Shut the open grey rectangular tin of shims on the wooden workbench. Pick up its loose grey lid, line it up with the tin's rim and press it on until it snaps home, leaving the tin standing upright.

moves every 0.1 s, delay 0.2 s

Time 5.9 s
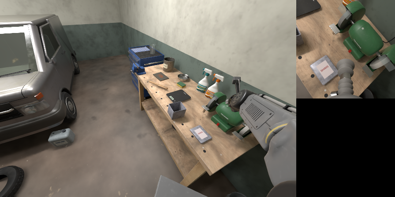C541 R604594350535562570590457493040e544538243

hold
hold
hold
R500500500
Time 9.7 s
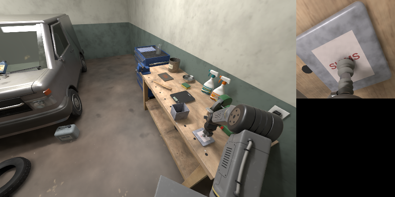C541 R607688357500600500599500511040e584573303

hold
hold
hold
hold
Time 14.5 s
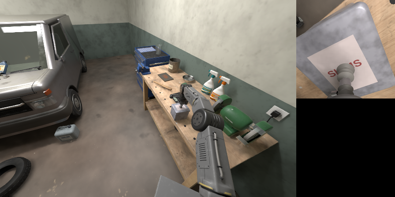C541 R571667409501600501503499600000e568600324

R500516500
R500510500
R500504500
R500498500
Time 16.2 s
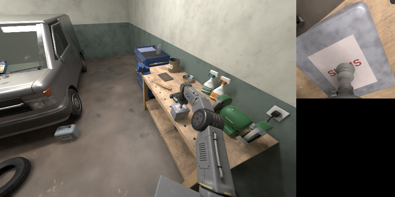C541 R571667409500600500503500600000e567600323

hold
R500502500
R500497500
R500491500
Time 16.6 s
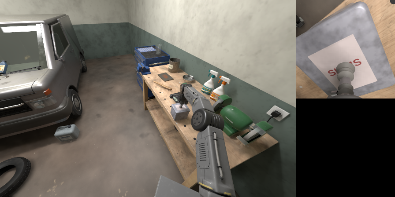C541 R571667409500600500503500600040e567600323

R500482499502500500500e505485493
R500472499506500499500e507472489
R500466498511500498500e508459482
R499465498515500498500
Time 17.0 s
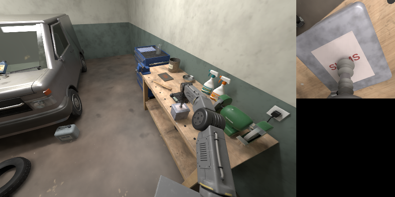C542 R571662409500600501503499600040e568596322

R500466496517500498500
R500468495518499498500
R499470495518500498500
R499471495518500498500
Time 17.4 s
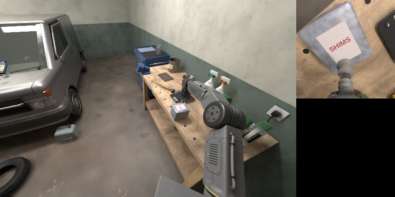C541 R571647408503597523503477597040e571577312

R499471495518500498500
R500470494518500498500
R500469493518500497500
R499468492518500498500
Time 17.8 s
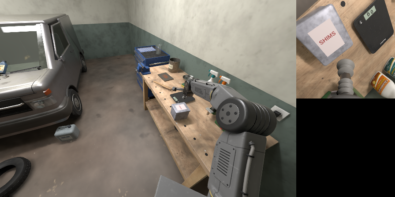C541 R570634405506587549501451587040e570561299

R498471493514500499500
R500477494510500499500
R500488497505500499500
hold
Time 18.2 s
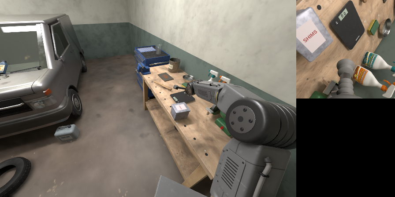C541 R570620402508572569500431572040e565551287

R500501501500500500500
hold
hold
hold
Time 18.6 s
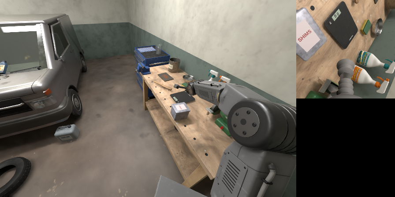C541 R570617401509568572499427569040e564550285

hold
hold
hold
hold
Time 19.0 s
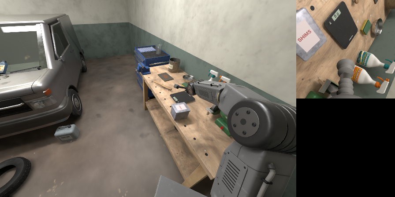C541 R570617401509568572499427569040e564550285

hold
hold
hold
hold
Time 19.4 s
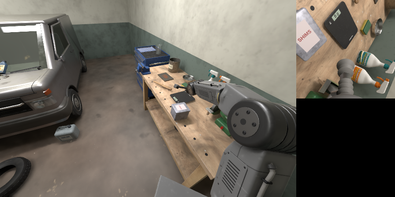C541 R570617401509568572499427569040e564550285

done
